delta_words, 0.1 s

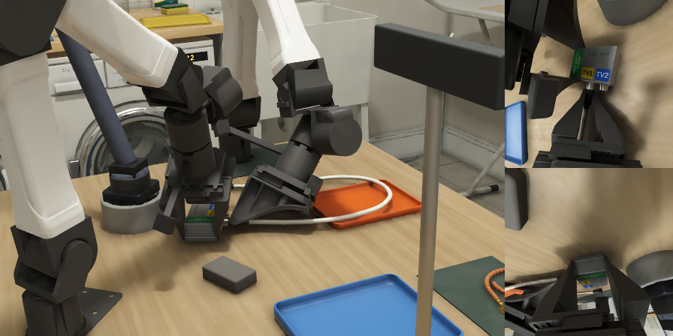R -99 439 881, 4 93 38, -99 0 11, 49. L -48 435 914, -51 71 -49, 6 59 80, 13. Camera 1254, -2 36 93, 100 5 0

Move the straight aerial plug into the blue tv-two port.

R right 0 close 10 L right 1 tipaway 0 close 10
